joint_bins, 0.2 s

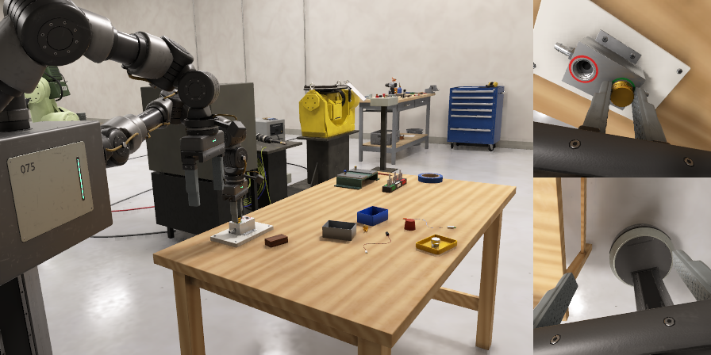R joints 140 -12 -116 87 -54 50 -166, 451 69 316, 0 0 -100, 0 -100 0, 110. L joints 10 104 -31 113 -66 5 106, 299 607 73, 0 0 -100, -5 -100 0, 25. Torso joints 683. Base. Camera 837 -740 553, -29 93 -23, 96 29 -4

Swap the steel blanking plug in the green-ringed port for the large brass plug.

128 128 128 128 128 128 128 255 117 132 132 128 136 130 45 0 128 128 128 128
